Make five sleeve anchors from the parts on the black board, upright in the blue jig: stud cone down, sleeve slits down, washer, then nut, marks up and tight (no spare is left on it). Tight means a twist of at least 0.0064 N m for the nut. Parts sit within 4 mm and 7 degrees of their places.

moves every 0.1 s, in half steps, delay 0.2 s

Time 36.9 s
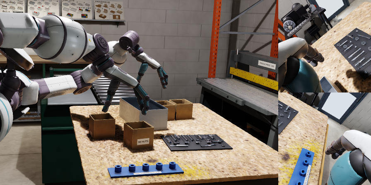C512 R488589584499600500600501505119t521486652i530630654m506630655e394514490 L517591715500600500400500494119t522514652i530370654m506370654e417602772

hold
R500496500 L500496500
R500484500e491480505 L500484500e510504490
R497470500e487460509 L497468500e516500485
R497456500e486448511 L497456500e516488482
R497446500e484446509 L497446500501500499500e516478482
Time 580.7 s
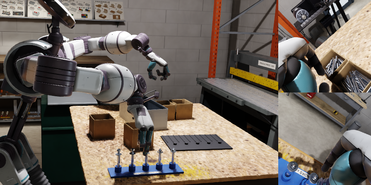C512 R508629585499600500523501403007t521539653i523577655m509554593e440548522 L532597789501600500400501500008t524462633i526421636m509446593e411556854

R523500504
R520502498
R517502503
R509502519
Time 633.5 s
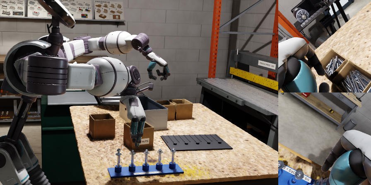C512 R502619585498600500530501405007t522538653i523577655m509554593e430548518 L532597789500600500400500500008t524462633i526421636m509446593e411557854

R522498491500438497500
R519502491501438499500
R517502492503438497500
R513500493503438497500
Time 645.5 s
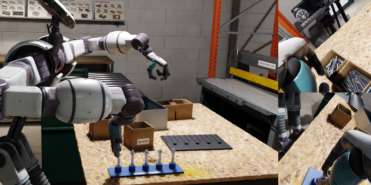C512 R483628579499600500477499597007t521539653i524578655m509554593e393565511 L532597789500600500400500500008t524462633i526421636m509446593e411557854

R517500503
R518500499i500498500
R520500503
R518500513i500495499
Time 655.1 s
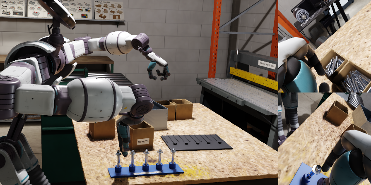C512 R489628582499600500477500597006t521539653i524577654m509554593e400564511 L532598789500600500400500500008t524462633i526421636m509446593e411558854

R490502536
R482500528
R478500509
R478500494
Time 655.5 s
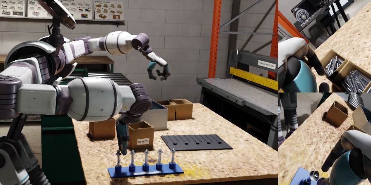C512 R487629587499600500477500597006t521539653i524577655m509554593e401563511 L532598790500600500400500500008t524462633i526421636m509446593e411558854

R479500487
R478500494t502500500
R477500502
R480500499t503503499
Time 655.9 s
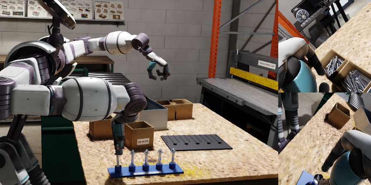C512 R482629586499600500477500597009t519537654i524577655m509554593e395564511 L532597789500600500400500500008t524462633i526421636m509446593e411558854

R485500487t502504499
R498498469
R511500462t499500500
R521502472
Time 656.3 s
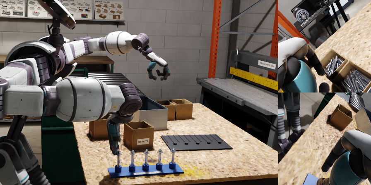C512 R479628583499600500477500597006t522539653i524577655m509554593e391565511 L532598790500600500400500500008t524462633i526421636m509446593e411558855

R524502491
R522500506
R518500510
R517500503
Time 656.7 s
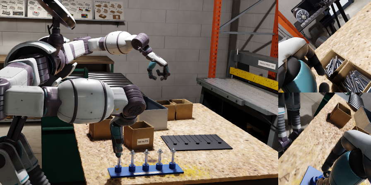C512 R484629580499600500477500597007t521539653i524578655m509554593e394564511 L532598789500600500400500500008t524462633i526421636m509446593e411558854

R518500499
R520500503
R517502512
R506502530i500497500
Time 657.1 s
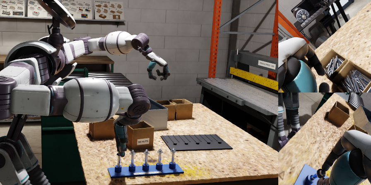C512 R487628581499600500477500597007t521539653i523579655m509554593e399564511 L532597789500600500400500500008t524462633i526421636m509446593e411558855

R493500539i500499500
R481498529
R476498509i500501500
R478500494
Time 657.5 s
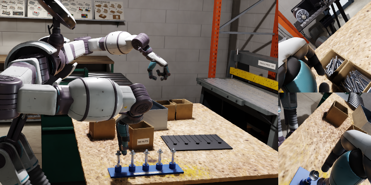C512 R487629587499600499477500597006t521539653i524576655m509554593e401563511 L532598790500600500400500500008t524462633i526421636m509446593e411558854

R481500488
R480500494t502501500
R479500501
R477500499
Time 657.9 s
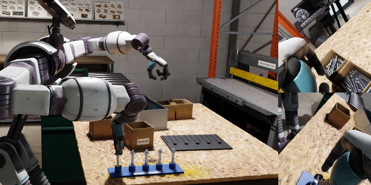C512 R482629586499600500477500597009t520537653i524577655m509554593e395564511 L532598789500600500400500500008t524462633i526421636m509446593e411558854

R483500488t502504500
R498500469
R511500459t500501500
R521502472t499499500
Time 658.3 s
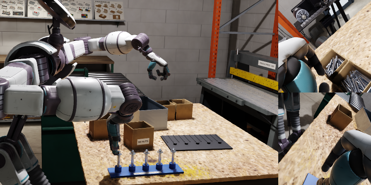C512 R479628584499600500477500597006t522539653i524577655m509554593e392565511 L532598790500600500400500500008t524462633i526421636m509446593e411558855

R524502491
R522500506
R518498510500500500500
R518500505
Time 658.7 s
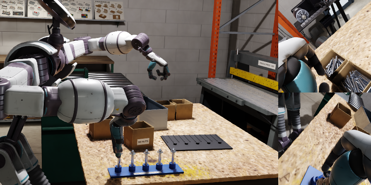C512 R484629580499600500477500597007t521539653i524578655m509554593e394564511 L532598789500600500400500500008t524462633i526421636m509446593e411558854

R518500499
R520500503
R517500512i500496499
R505500531
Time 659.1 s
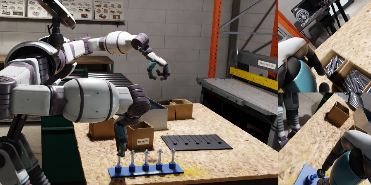C512 R487629581499600500477499597008t521539653i523579655m509554593e398564511 L532597789500600500400500500008t524462633i526421636m509446593e411558855

R492500541i500499500
R481500529
R477500508i500501500
R479500492
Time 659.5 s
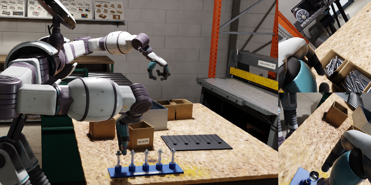C512 R487629587499600500477500597007t521539653i524577655m509554593e401563511 L532598789500600500400500500008t524462633i526421636m509446593e411558854

R481502488
R479502495
R477500502t502502499
R479498498
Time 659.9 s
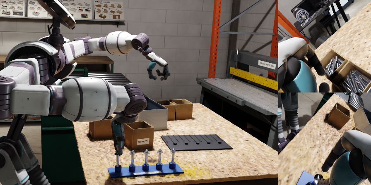C512 R482629586499600500477500597009t520536654i524577655m509554593e395564511 L532598789500600500400500500008t524462633i526421636m509446593e411558854

R485498487t502505499e476508501
R498500469t501502500e483508502
R513500461e493504501
R524500472t500499500e513496502
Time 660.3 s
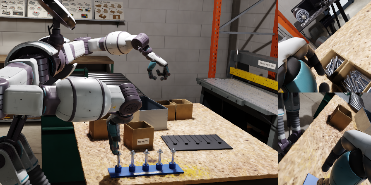C512 R479629583499600500477500597006t522540653i524577655m509554593e391565511 L532598790500600500400500500008t524462633i526421636m509446593e411558855

R524502491e523496501
R520500506
R517500512
R517500506
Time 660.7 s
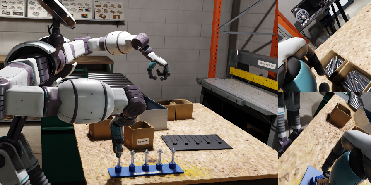C512 R484629580499600501477499597007t522539653i524578655m509554593e394565511 L532598789500600500400500500008t524462633i526421636m509446593e411558854

R518500499
R520502501i500498500
R518502508i500497500
Ri500497500
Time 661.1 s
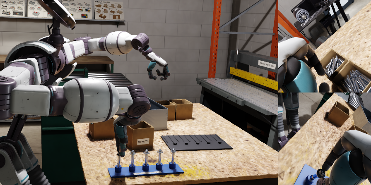C512 R487629581499600500477499597008t522539653i523579655m509554593e398564511 L532597789500600500400500500008t524462633i526421636m509446593e411558855

Ri500499500
hold
Ri500501500
hold
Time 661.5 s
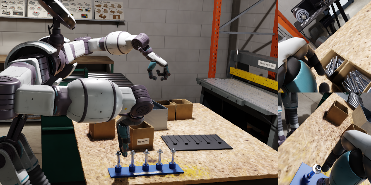C512 R489629582499600500477499597006t522539653i524577655m509554593e400564511 L532598789500600500400500500008t524462633i526421636m509446593e411558854

R500500506
R498500524
R492500535
R481500526
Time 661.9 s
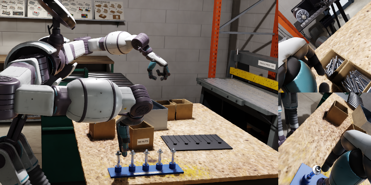C512 R488629584499600500477499597007t522539653i524577655m509554593e400564511 L532598789500600500400500500008t524462633i526421636m509446593e411558854

R477498508
R479498492
R481500488
R479502495
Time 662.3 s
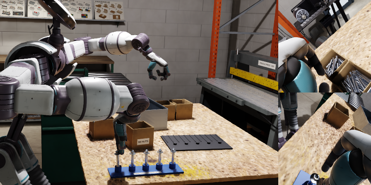C512 R485629587499600500477500597007t521538653i524577655m509554593e399564511 L532598790500600500400500500008t524462633i526421636m509446593e411558855

R479500501
R479500498
R483500488t501503500
R498500472
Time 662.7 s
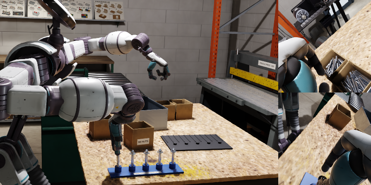C512 R480629586499600500477500597008t521537653i524577655m509554593e393565511 L532598789500600500400500500008t524462633i526421636m509446593e411558854

R510500464
R521502475
R526502492t500499500
R522500506
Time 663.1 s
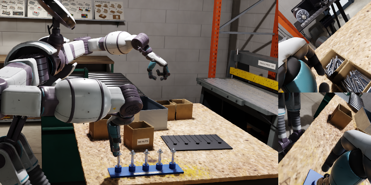C512 R481629580499600501477499597006t522539653i524577655m509554593e392565511 L532597789500600500400500500008t524462633i526421636m509446593e411558855

R517498509
R517498503
R518500499
R520500503i500498499
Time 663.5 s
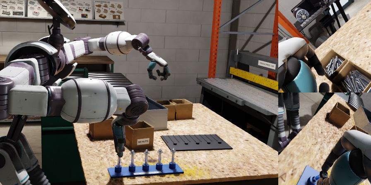C512 R485629581499600500477499597008t522539653i523579655m509554593e396564511 L532598790500600500400500500008t524462633i526421636m509446593e411558855

R515500513i500497499
R505500528
R493500537
R484500526
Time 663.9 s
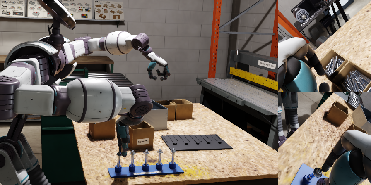C512 R488629584499600500477499597007t522539653i524577655m509554593e400564511 L532598789500600500400500500008t524462633i526421636m509446593e411558854

R477500508i500501500
R478500494
R481500488
R479502492
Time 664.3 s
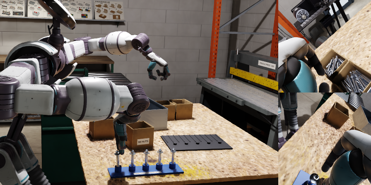C512 R484628587499600500477500597008t521538653i524577655m509554593e398564511 L532598790500600500400500500008t524462633i526421636m509446593e411558855

R476502501t501502500
R479500498
R486498488
R498500472e484506501
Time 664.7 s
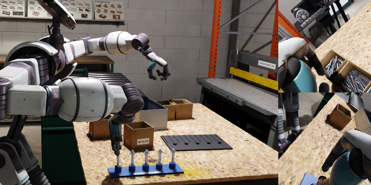C512 R480629586499600500477500597007t522538653i524578655m509554593e393564511 L532598789500600500400500500008t524462633i526421636m509446593e411558854

R511500465e493506501
R522500474t500499500
R526500492
R520502506
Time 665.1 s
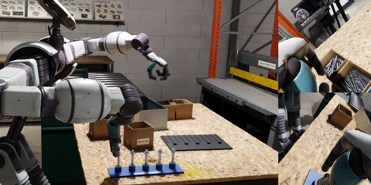C512 R481628580499600501477499597007t522539653i524578655m509554593e392565511 L532597789501600500400501500008t524462633i526421636m509446593e411558855

R517500512
R517500503
R518500499i500499500
R520500503
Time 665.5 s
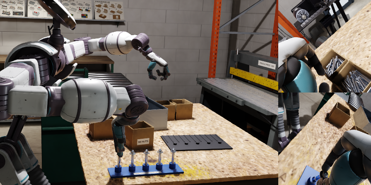C512 R485629581499600500477499597008t522538653i524579655m509554593e396565511 L532598790500600500400500500008t524462633i526421636m509446593e411558855

R515500513i500497500
R505500528
R493500537
R484500526
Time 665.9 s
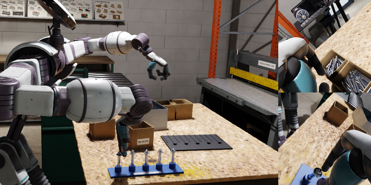C512 R488629584499600500477499597007t522539653i523577655m509554593e400564511 L532598789500600500400500500008t524462633i526421636m509446593e411558854

R477500508i500501500
R478500494
R481500488
R479500492t501501500
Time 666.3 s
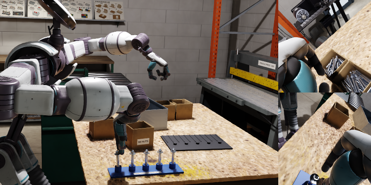C512 R484629587499600500477500597008t521538653i523577655m509554593e398564511 L532598790500600500400500500008t524462633i526421636m509446593e411558855

R479500501
R479500498t501502500
R485500487t501503500
R498500472
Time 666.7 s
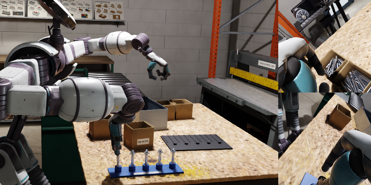C512 R481629586499600500477500597009t521537654i524578655m509554593e394565511 L532598789500600500400500500008t524462633i526421636m509446593e411558855

R511500465t500500499
R521502475t500499500
R524502491
R521500505
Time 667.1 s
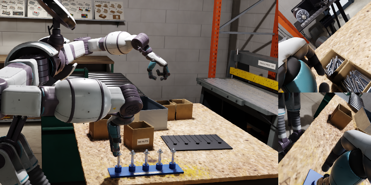C512 R481628580499600501477499597006t522539653i524578655m509554593e391565511 L532597789500600500400500500008t524462633i526421636m509446593e411558855

R518500510
R518500505i500499500
R518500499
R520500503
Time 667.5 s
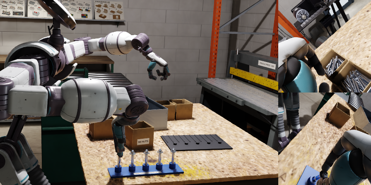C512 R485629581499600500477499597008t522538653i523579655m509554593e396564511 L532598790500600500400500500008t524462633i526421636m509446593e411558855

R517502509i500497499
Ri500497499
Ri500499500
R500498500i500501500
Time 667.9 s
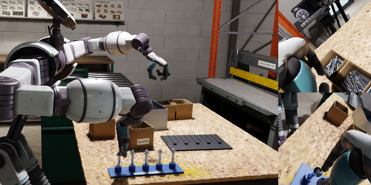C512 R489629582499600500477499597007t522538653i524577655m509554593e400564511 L532598789500600500400500500008t524462633i526421636m509446593e411558855

hold
hold
hold
R497500520
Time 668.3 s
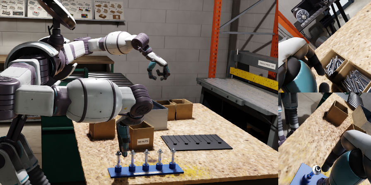C512 R489629582499600500477499597007t522538654i524577655m509554593e400564511 L532597789500600500400500500008t524462633i526421636m509446593e411558855

R492500535
R484500529
R478500512
R478500494
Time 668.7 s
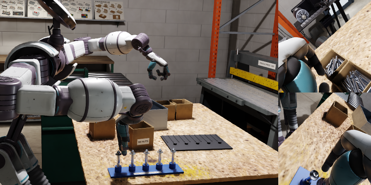C512 R487629587499600500477500597007t522538654i524577655m509554593e401564511 L532598789500600500400500500008t524462633i526421636m509446593e411558855

R479500487
R479500492
R479500501
R480500499t500502499
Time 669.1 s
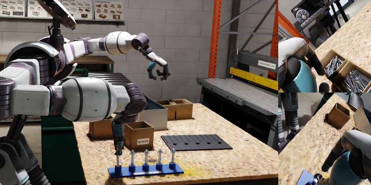C512 R483629586499600500477500597008t521538654i524577655m509554593e397564511 L532597789500600500400500500008t524462633i526421636m509446593e411558855

R483500491
R495500474
R507500463
R519502471
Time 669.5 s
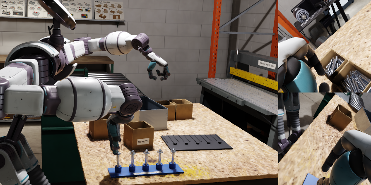C512 R479628585499600500477500597006t521539653i524577655m509555593e392564511 L532598790500600500400500500008t524462633i526421636m509446593e411558855

R524502488
R523500504
R518498510
R517500506
